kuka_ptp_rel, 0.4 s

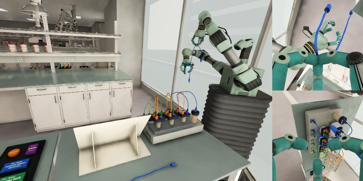R joints 126 54 -109 110 -68 82 111, 420 -166 400, -5 54 -84, -8 84 54, 40, tips 0 -28 133, 24 14 133, -24 14 133. L joints 137 0 -75 58 -89 121 132, 369 -128 665, 3 -42 -91, -8 90 -42, 0, tips 0 7 133, 6 -4 133, -7 -4 133. Torso joints 418. Base. Camera 572 1256 658, 23 -91 -33, -97 -26 4

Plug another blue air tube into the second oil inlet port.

R: GRIP(39.4)
L: GRIP(13.9)
